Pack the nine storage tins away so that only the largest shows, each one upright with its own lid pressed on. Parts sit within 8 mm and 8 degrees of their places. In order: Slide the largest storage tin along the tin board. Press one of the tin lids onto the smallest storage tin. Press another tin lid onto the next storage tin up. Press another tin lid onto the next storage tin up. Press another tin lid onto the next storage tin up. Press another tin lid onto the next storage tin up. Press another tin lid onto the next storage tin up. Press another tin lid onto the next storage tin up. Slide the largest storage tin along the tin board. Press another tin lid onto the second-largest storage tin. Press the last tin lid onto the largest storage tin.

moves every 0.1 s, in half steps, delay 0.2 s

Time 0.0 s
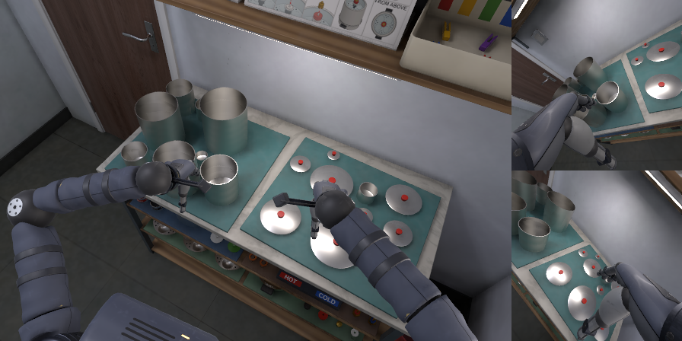C553 R538691359500600500518500598096t515488623i521606624m504606625r487607622l472604602e572637264 L456702382500600500482500402096t515512623i521394624m504394625r487393622l472396602e374678352

hold
Lm500502500
Li498500500m500519499r500511501l500502501
Li496500500m500544485r500542494l502524507
Li495500500m501556462r502564467l506554496
Lm502543456r503553447l507562468
Li498500500m502519467r502525453l504540454
Lr501504475l502513464
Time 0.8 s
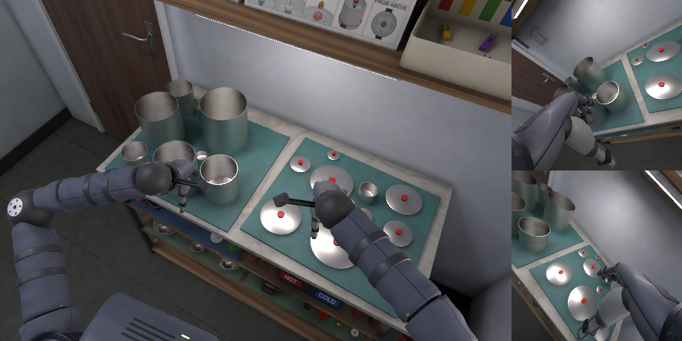C553 R538691359500600500518500598096t515488623i521606624m504606625r487607622l472604602e572637264 L456702382500600500482500402074t515512623i516395624m505452592r489456593l477448599e374678352

Lm501501493
Lm500500496r500500498
R500494500 L500494500r500500498l501500498
R500482500e500482500 L500482500e500482500
R500466500e500464500 L500466500l500500498e500464500
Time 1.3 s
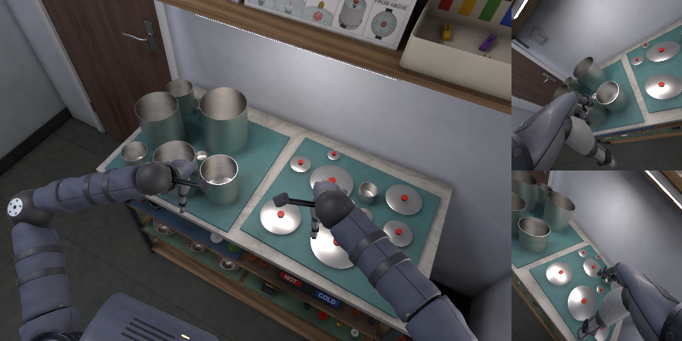C553 R538691359500600500518500598096t515488623i521606624m504606625r487607622l472604602e572637264 L456702382500600500482500402072t515512623i516395624m506456575r490460567l479461563e374678352

R499452498e500454500 L499452498l500500498e500454500
R499446498e499454498 L499446498e502452499
R500448500e499456498 L500450500e502454499
R500458500e500458500 L500458500l500500499e500458500
R500460500e500458500 L500460500e500460500
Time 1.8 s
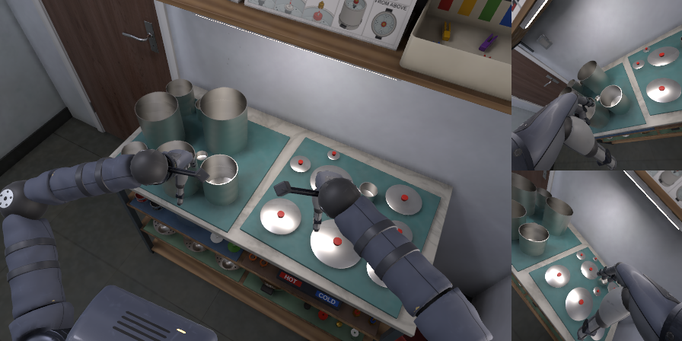C553 R538678359500600500518500598096t515488623i521606624m504606625r487607622l472604602e572626264 L456689382500600500481500402072t515512623i516395624m506456575r490460566l479461560e374666352

R500462500e500458500 L500462500e500460500
R500472500e501462502 L500472500e498466501
hold
hold
hold
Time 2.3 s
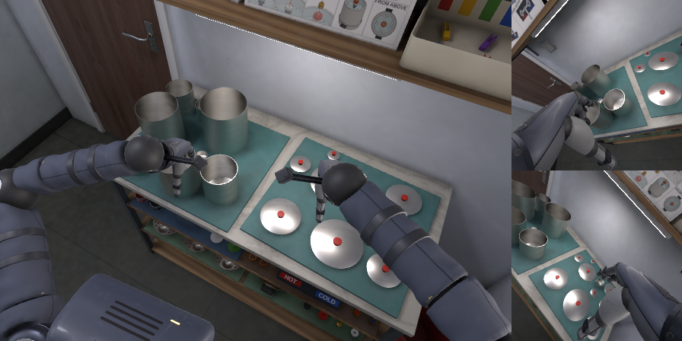C553 R538670359500600500519500598096t515488623i521606624m504606625r487607622l472604602e572616264 L456681382500600500482500402072t515512623i516395624m506456575r490460566l478461560e374657352

hold
hold
B501500500
B508500502
B521500504
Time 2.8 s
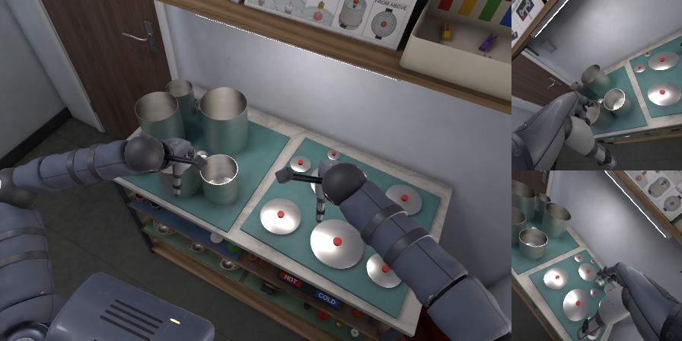C553 R538670359500600500518500598096t515488623i521606624m504606625r487607622l472604602e572617264 L456681382500600500482500402072t515512623i516395624m506456575r490460566l478461560e374657352

B536500507
B548500509
B556501511
B560501513
B561501512
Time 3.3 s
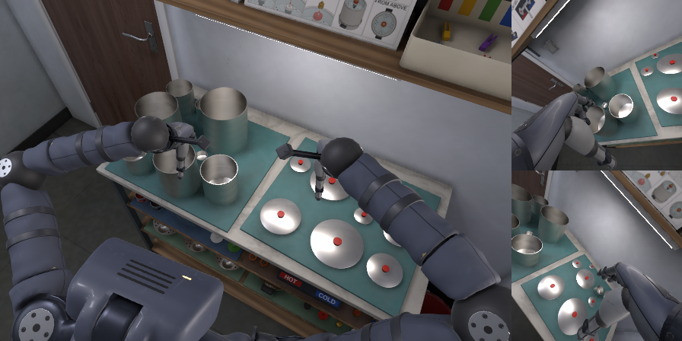C553 R539670381500600500516500599096t515488623i521606624m504606625r487607622l472604602e575617287 L456682402500600500484500401072t515512623i516395624m506456575r490460566l478461560e375657370

B558501510
B552500509
B543500507
B531500506
B517500504
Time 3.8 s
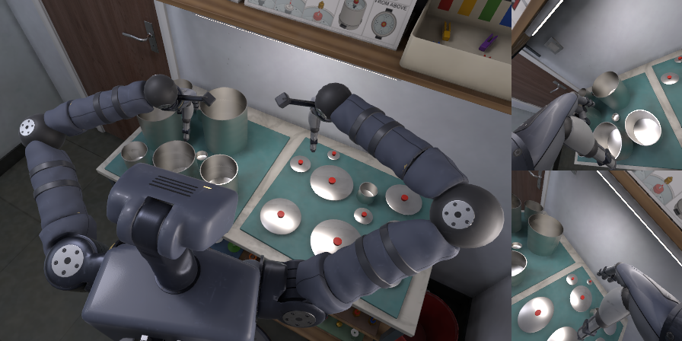C553 R539671414500600500512500599096t515488623i521606624m504606625r487607622l472604602e579617320 L455682432500600500488500401072t515512623i516395624m506456575r490460566l478461560e375657395

B505500499
B499500491
B499500480
B500500468
L506502506 B500500459
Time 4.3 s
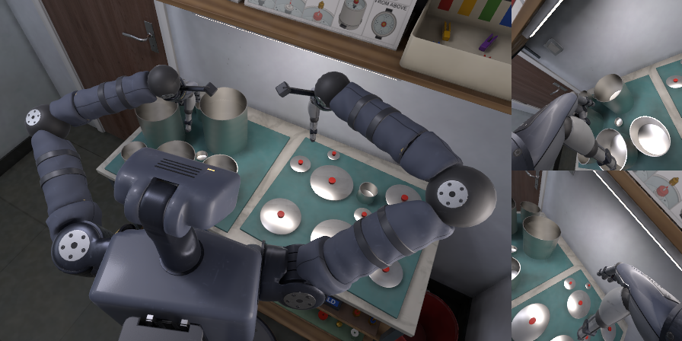C553 R541670415500600500514500599096t515488623i521606624m504606625r487607622l472604602e580617322 L458681434500600500486500401072t515512623i516395624m506456575r490460566l478461560e378657401

R505502503 B500500451
B500500443
B500500436
R501498496 B500500430
L502500499 B500500425
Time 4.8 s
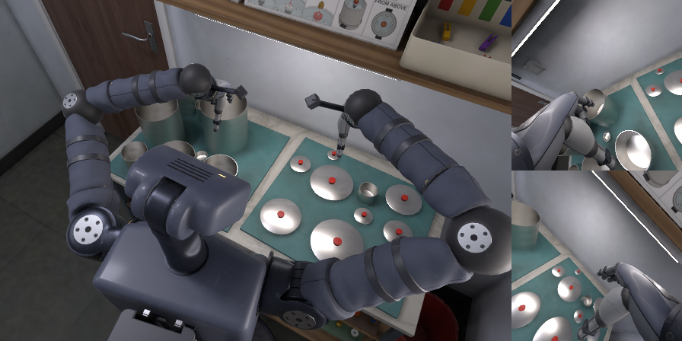C553 R561670399500600500533500594096t515488623i521606624m504606625r487607622l472604602e581617300 L484681434500600500467500406072t515512623i516395624m506456575r490460566l478461560e398657416

B500500422
B500500420
B500500419
B500500420
B500500423
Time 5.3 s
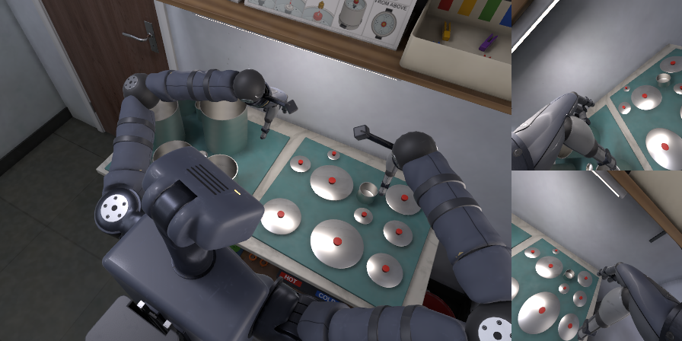C553 R583670371500600500556500583096t515488623i521606624m504606625r487607622l472604602e577617273 L518682425500600500444500417072t515512623i516395624m506456575r490460566l478461560e426657429

B500500426
B500500431
B500500437
B500500445
B500500453
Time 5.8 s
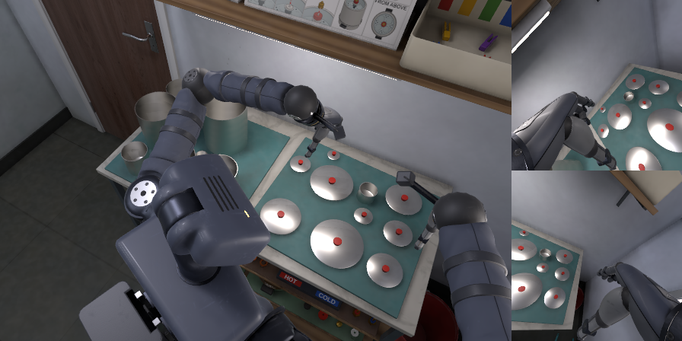C553 R598670333500600500578500562096t515488623i521606624m504606625r487607622l472604602e561617238 L551681404500600500422500438072t515512623i516395624m506456575r490460566l478461560e469657435

R499500503 B500500462
L497500503 B500500472
B500500482
R499500504 L497500503
hold
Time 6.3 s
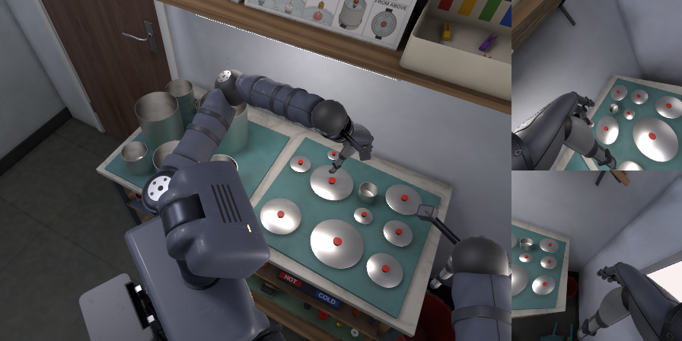C553 R600670315500600500586500552096t515488623i521606624m504606625r487607622l472604602e552617227 L563681392500600500414500448072t515512623i516395624m506456575r490460566l478461560e486657434

R499498503 L499500503
hold
hold
hold
L481508514500498500500t500493501i500507501
L464516532t500488501i500511501
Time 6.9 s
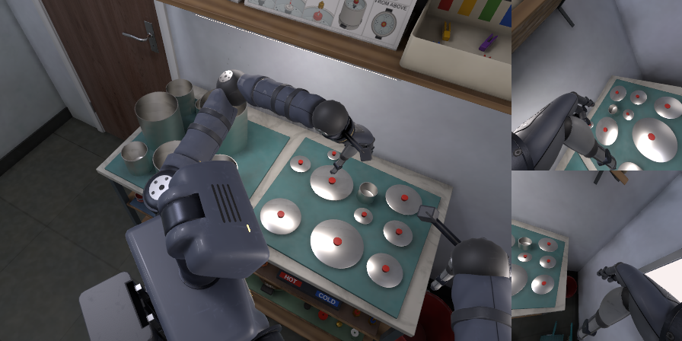C553 R600670316500600500586500551096t515488623i521606624m504606625r487607622l472604602e552617227 L563681392500600500414500449072t515512623i516395624m506456575r490460566l478461560e486657434

L446520549500496500500t500488501i500512501
L434524557500494500500t500487500i500514500
L427526561500490500500t499487500i499514500
L423526562500490500500t500487500i500513500
L422526565500490500500t500487500i500513500e392524518
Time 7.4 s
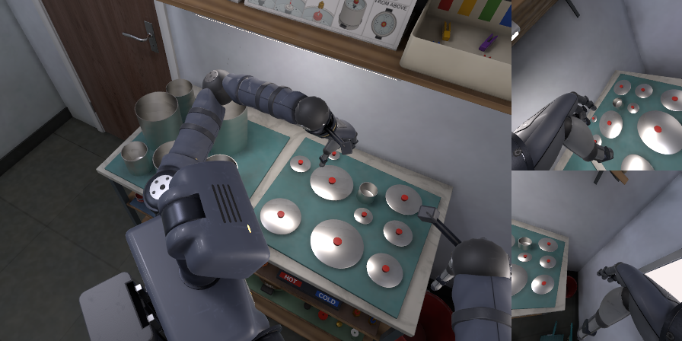C553 R600670316500600500586500551096t515488623i521606624m504606625r487607622l472604602e552617227 L551686403500600500416500445048t515497624i516411625m506456575r490460566l478461560e469664441

L420526565501488502500t500489500i500512500e392520509
L418526564501486502500t500490500i500512500
L418528564499486503500t500491500i500504500
L418526566500486500500t500492500i500504500
L418526566500486500500t500497499i500505499m500500499
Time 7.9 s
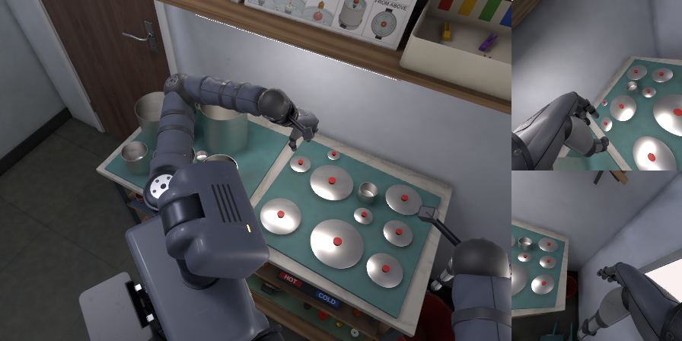C553 R600670316500600500586500551096t515488623i521606624m504606625r487607622l472604602e552616227 L529694421500600500423500436021t515479624i515430625m506456575r490460566l478461560e439670442

L418526564500486500500t501485496i502519495m500500497r500499498l501499498
L418526564500484500500t500495499i500505499m500500499r500499500l501500500
L418526564501484502500t502483495i502514495m500500498r500499498l500500498
L420526564501484502500t499506502i498490503m500500502r500500501l500500501
L420526564500486500500e420512448
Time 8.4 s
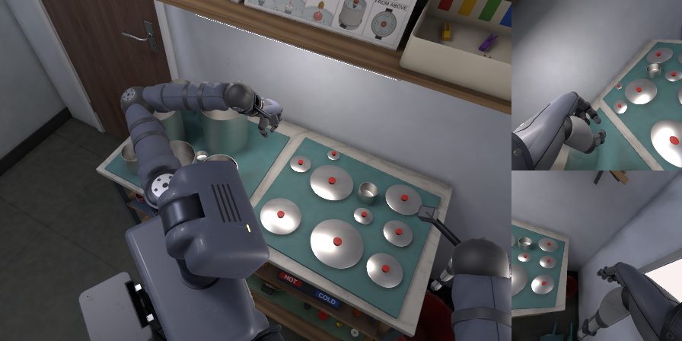C553 R600670316500600500586500551096t515488623i521606624m504606625r487607622l472604602e552616227 L507701438501600500433500426002t515466622i516442623m506456573r490460565l479461559e410675432

L420528564500486500500t499511503e426512446
L420528564500486500500e434510445
Re500498500 L420528564500486500500i500499500e445508446
L420530564500488500500e452508448
L421532561503488501500e460502454
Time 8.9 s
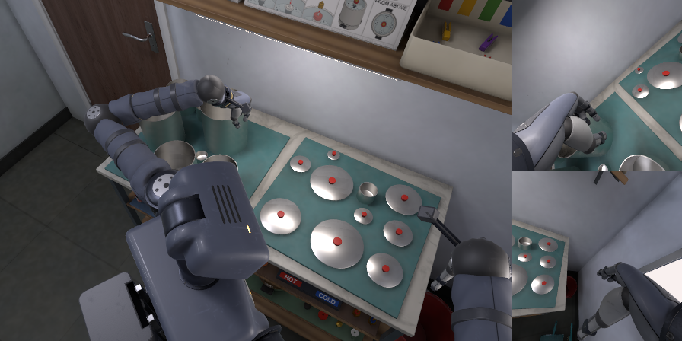C553 R600670316500600500586500551096t515488623i521606624m504606625r487607622l472604602e552617227 L485709455500600499443500418012t515472624i515434625m506456575r490460566l479461560e392678418

L426532557503490501500e468504460
L433530553500492500500
L444528543500492500500
L456524533
L476514518
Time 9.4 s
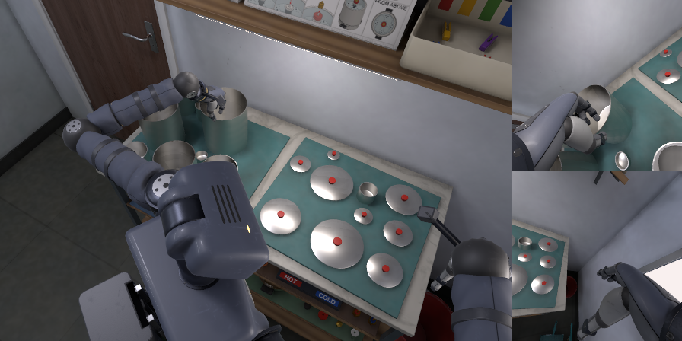C553 R600670316500600500586500551096t515488623i521606624m504606625r487607622l472604602e552617227 L466716470500600500450500413013t515473624i515434625m506456575r490460566l479461560e385679409

L493504504500498500500
hold
hold
hold
hold
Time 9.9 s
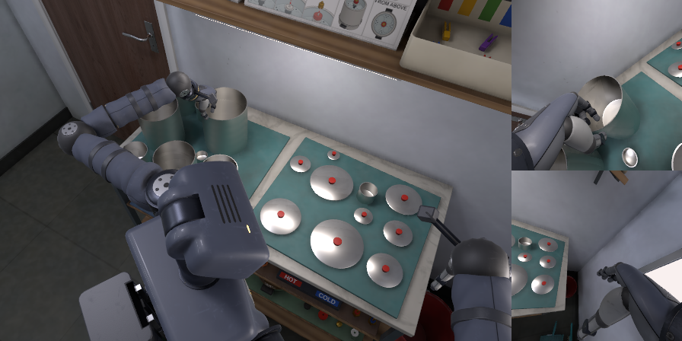C553 R600670316500600500586500551096t515488623i521606624m504606625r487607622l472604602e552617227 L460719474500600500453500412013t515473624i515434625m506456575r490460566l479461560e383679406

L503506501
L503514503
L503526501
L502534499
L500538500e499506498
L500536500t500496500i500504500
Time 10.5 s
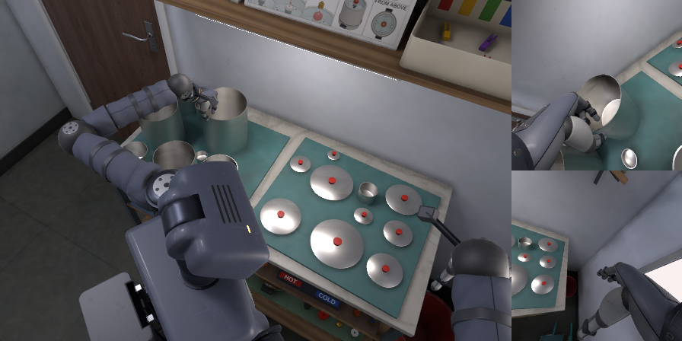C553 R600670316500600500586500551096t515488623i521606624m504606625r487607622l472604602e552617227 L461724474500600500453500412013t515473624i515434625m506456575r490460566l479461560e383678407

L500524500t500495500
L500512500i500505500
L500504500t500496500i501505500
Lt500497500i501505500
Lt500497500i501505500
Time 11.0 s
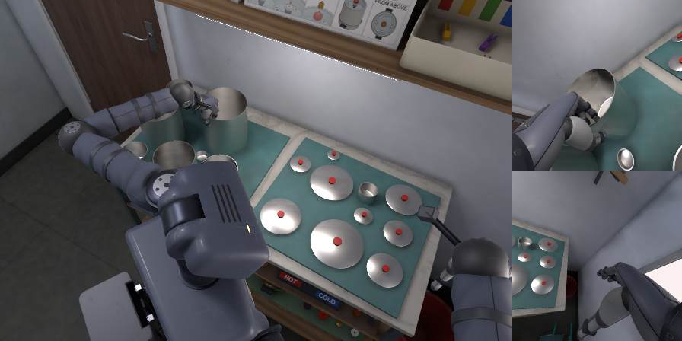C553 R600670316500600500586500551096t515488623i521606624m504606625r487607622l472604602e552617227 L461730475500600500453500412006t515468624i515439625m506456575r490460566l479461560e383679407

Lt500496500i500505500
L500500500i500505500
Lt500496500i501505500
Lt500496500i500501500
L501500504t500496500
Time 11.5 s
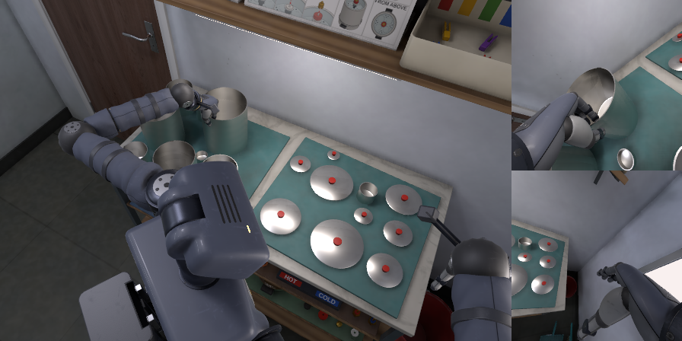C553 R600670316500600500586500551096t515488623i521606624m504606625r487607622l472604602e552617227 L461730475500600500453500412000t515463624i516445626m506456575r490460566l479461560e383679407

L505500509t500496500
L509500514t500496499i501506498
L512500517t501487495i503515495m500500497r500500498l500500498
L513502521t502479491i504522491r500500497
L512502524t503476489i504520490m500500497l501500497
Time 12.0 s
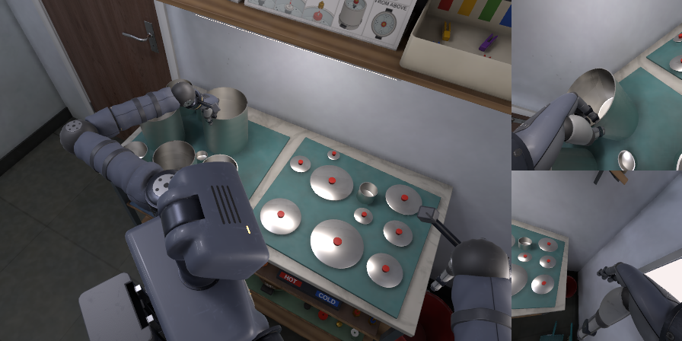C553 R600670315500600500586500551096t515488623i521606624m504606625r487607622l472604602e552617227 L462730476500600500453500412000t515462625i517448625m506456575r490460566l479461560e385679409

L511502522m500500497r500500497
L512500519m500500497r500500497l501499498
L512500517i504518491m500500497l501500498
L509500514m500500497r500500497l500500498
L507502508
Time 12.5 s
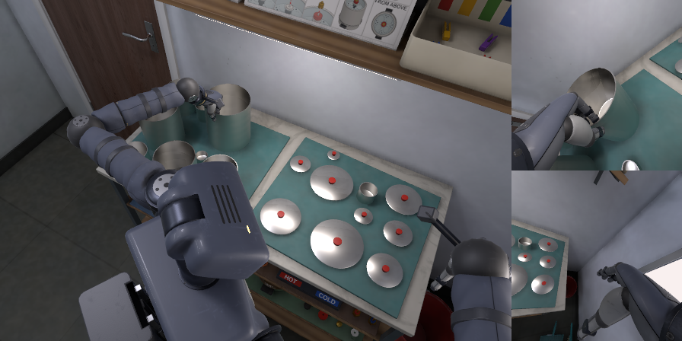C553 R600670316500600500586500551096t515488623i521606624m504606625r487607622l472604602e552617227 L465730482500600500453500412000t515462624i517451624m506456569r490460561l479460556e388678414

Lt502482494i503514494m500500498l500500499
L501502502t501494498i501505498m500500501r500500501
Lt500501500i500499500l500500501
Lt500502500i500498500
Lt500502500i499496500
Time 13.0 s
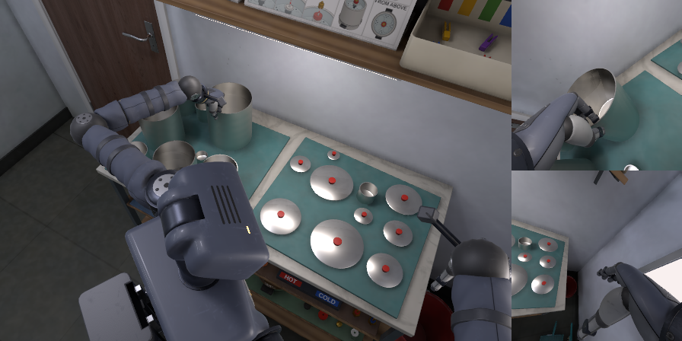C553 R600670316500600500586500551096t515488623i521606624m504606625r487607622l472604602e552617227 L466730483500600500453500412000t515464625i517450625m506456568r490460560l479460554e389678414

Lt500502499i499495500
Lt500506499i498489500m500500502r500500502l501500502
Lt500506499i498490501r500499503l501501502
Lt500505499i499491501m500500502r500499503l501501503
Lt500501500m500500502r500500502l500500502
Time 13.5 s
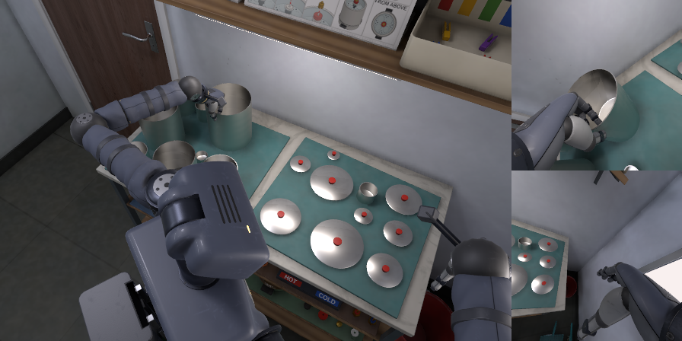C553 R600670316500600500586500551096t515488623i521606624m504606625r487607622l472604602e552617227 L466730483500600500453500412008t515471624i516441625m506456570r490460562l479461556e389678414

Lt500498500m500500502r500500502l500500502
Lm500500502
Lm500500502r500500502l500500501
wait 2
L500486500m500501501
L500470500
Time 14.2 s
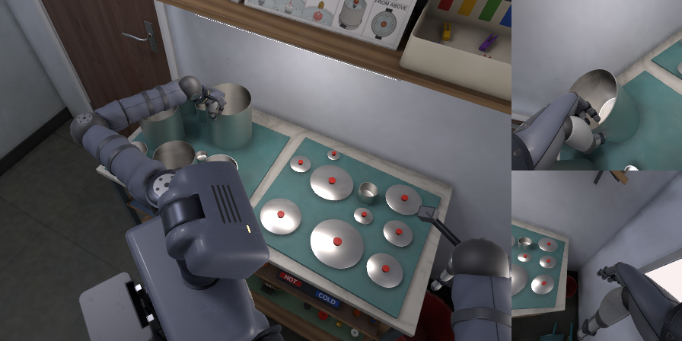C553 R600670316500600500586500551096t515488623i521606624m504606625r487607622l472604602e552617227 L466730483500600500453500412010t515471624i515436625m506456573r491460566l479461559e389678414

L500454500
L504444499t500502500i500497500e503506503
L524446497500504500500
L548458493500506500500
L570476490500510500500
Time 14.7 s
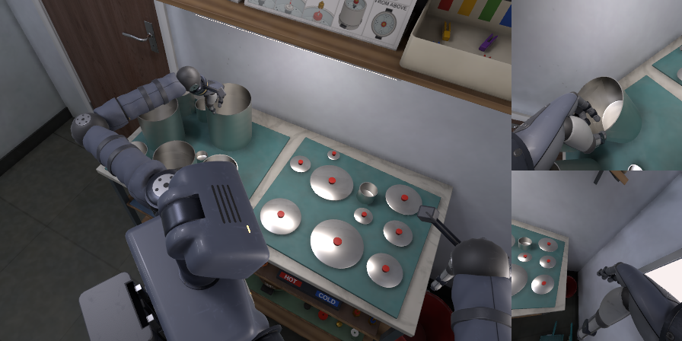C553 R600670316500600500586500551096t515488623i521606624m504606625r487607622l472604602e552617227 L467720483500600500453500412011t515472624i515435625m506457574r491460566l479461559e389679415

L587488489500512500500
L597500488500514500500
L601512487500516500500
L603524486500518500500
L601532489500518500500
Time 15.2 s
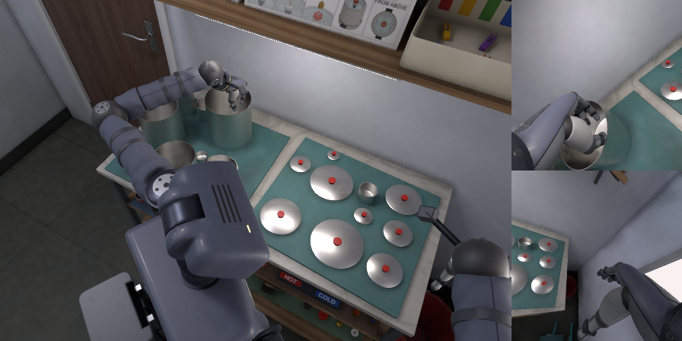C553 R600670316500600500586500551096t515488623i521606624m504606625r487607622l472604602e552617227 L491716480500600500442500418013t515473624i515433625m506457574r491460566l479461559e403677428

L599538489500520500500
L598544490502520499500
L596548490502520499500
L594550491499520498500e577504530
L594550491499520498500e577506524
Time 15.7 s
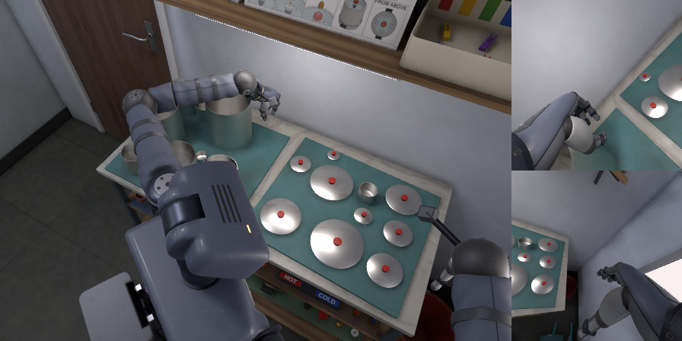C553 R600670316500600500586500551096t515488623i521606624m504606625r487607622l472604602e552617227 L518727477499600500428500430013t515473624i515433625m506457574r491460566l479461559e423678438

L592552492502520499500e584508521
L592556492502520499500
L592556494501520497500
L590558492500520500500
L588558493500518500500
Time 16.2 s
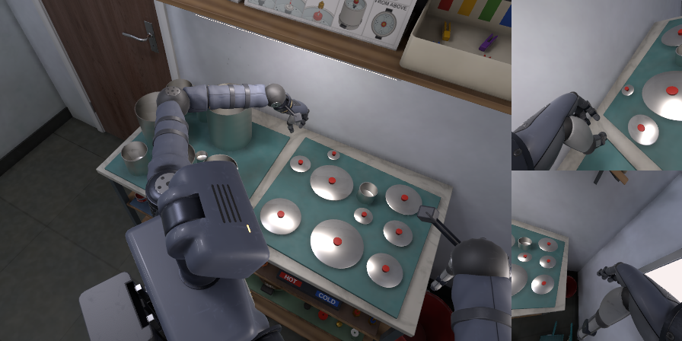C553 R600670316500600500586500551096t515488623i521606624m504606625r487607622l472604602e552617227 L543742475500600500416500445013t515473624i515433625m506457574r491460566l479461559e445681443

L588558493499516498500
L588558493501514497500
L584556494502514499500
L580552495502512499500
L568544495502508499500
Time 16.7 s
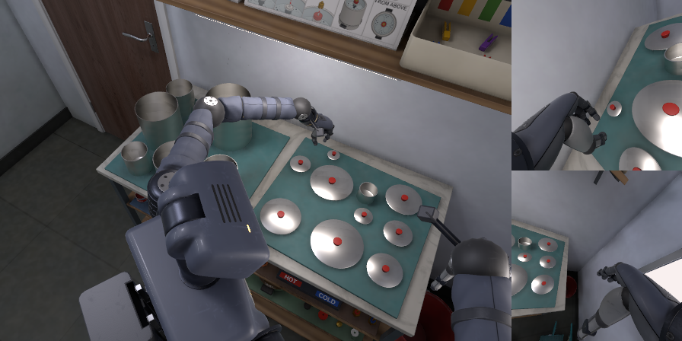C553 R600670316500600500586500551096t515488623i521606624m504606625r487607622l472604602e552617227 L567758473500600500409499459013t515473624i515433625m506457574r491460566l479461559e471690440

L551536496499506498500
L527520500
hold
L499498503502500499500
L498498501
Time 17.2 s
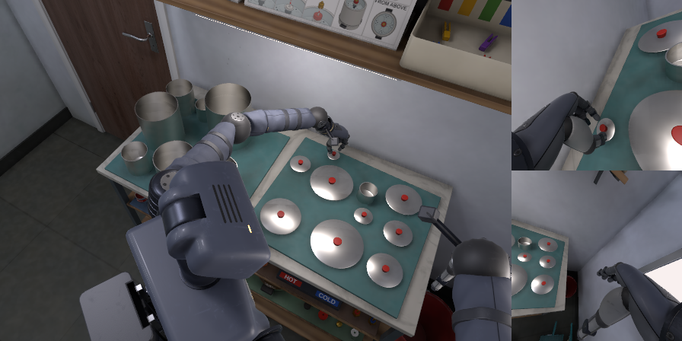C553 R601670316500600500586500551096t515488623i521606624m504606625r487607622l472604602e552617227 L579765472500600499407500463013t515473624i515433625m506457574r491460566l479461559e485696434

hold
L501502502
L499506504
L499512504
L499516504t500496500i500504500
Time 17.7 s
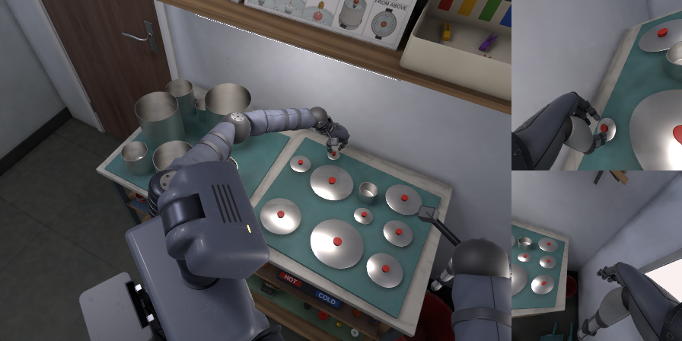C553 R600670316500600500586500551096t515488623i521606624m504606625r487607622l472604602e552617227 L578766473500600500407500463013t515473624i515433625m506457574r491460566l479461559e485697434

L499518503i500505500
L499518498t500496500i500505500
L499514498t500496500i500505500
L500508500i500505500
Lt500497500i500505500
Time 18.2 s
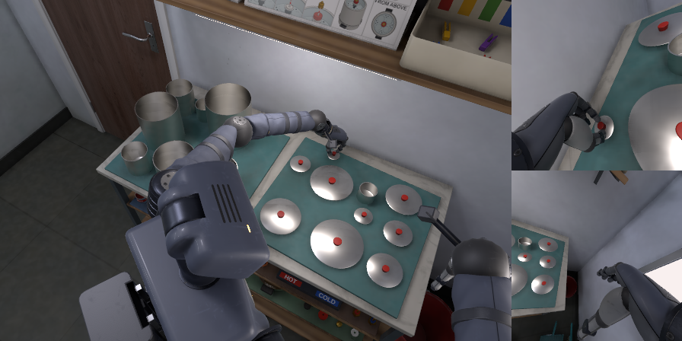C553 R600670316500600500586500551096t515488623i521606624m504606625r487607622l472604602e552617227 L578770473500600500407500463006t515469624i516438626m506457574r491460566l479461559e487699433

Li501504498
Lt501490497i502511496m500500498r499500498l500499498
Lt502482494i503517493m500500497r500500497l501500497
L500500500t502480493i503518493
L500492500i503518493m500500497r500500497l501499497e499488504
